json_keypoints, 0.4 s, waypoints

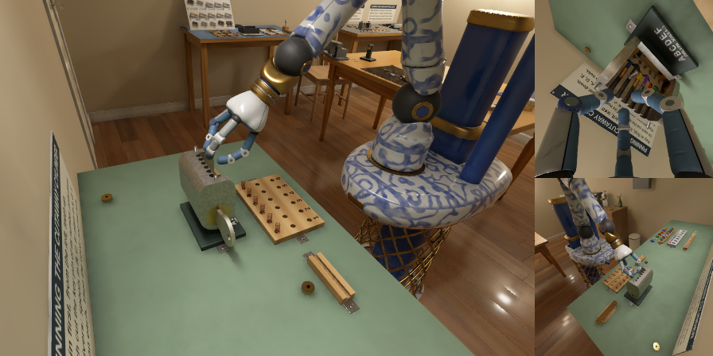R 568 -87 179, 65 -7 -75, -11 98 -19, 28, tips 0 -25 146, 18 10 147, -17 10 146. Base. Camera 767 443 514, -44 -69 -58, -87 49 7
{"arm": {"points": [489.2, -78.2, 269.1, 570.3, -110.1, 183.2, 565.0, -63.4, 174.2], "thumb": [0.0, -24.8, 146.3], "index": [18.0, 10.4, 146.5], "middle": [-17.3, 10.1, 146.3]}, "base": [0.0, 0.0, 0.000]}

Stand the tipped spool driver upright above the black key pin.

{"arm": {"points": [470.5, -72.6, 248.0, 568.1, -99.4, 180.7, 559.5, -64.1, 165.7], "thumb": [0.0, -18.2, 145.7], "index": [13.1, 7.2, 145.0], "middle": [-12.7, 7.2, 145.0]}}
